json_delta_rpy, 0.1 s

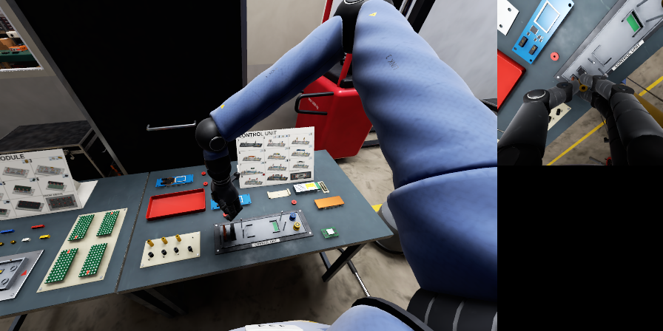R 547 -22 151, -5 -4 -100, -78 -62 6, 0, tips 0 -12 177, 15 8 178, -15 11 178. Base. Head -12 43. Camera 138 -21 779, 71 -14 -68, -20 -98 0

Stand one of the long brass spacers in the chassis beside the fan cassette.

{"arm": {"position": {"x": -0.3, "y": -12.1, "z": -0.8}, "rotation": {"roll": 0.0, "pitch": -0.1, "yaw": 3.0}}}
